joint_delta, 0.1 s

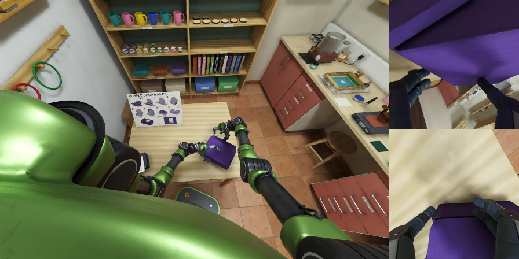R joints -16 32 40 48 -62 96, 606 22 904, -3 9 -100, -15 -98 -9, 71, tips 0 -44 145, 12 43 147, -12 43 146. L joints -2 -7 71 99 -54 93, 439 17 895, 12 -74 -66, 72 -40 57, 88, tips 0 53 145, 12 -52 147, -12 -52 146. Torso joints 823. Base. Camera 97 26 1812, 46 19 -87, 38 -93 0

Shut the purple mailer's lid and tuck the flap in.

R486433614481478552499t500500500i500500500m500500500 L499501498497504503499t500500500i500500500m500500500 B500500500
